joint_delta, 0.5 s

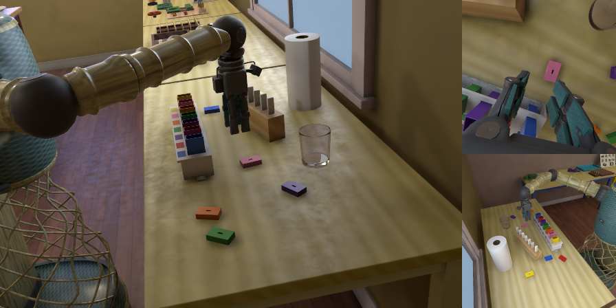R joints 103 46 83 96 99 91 -145, 782 -228 114, -1 0 -100, 25 -97 0, 43. Torso joints 553. Camera 801 -1383 604, -3 89 -45, 99 -2 -11

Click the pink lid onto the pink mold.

R470502479468471462450500
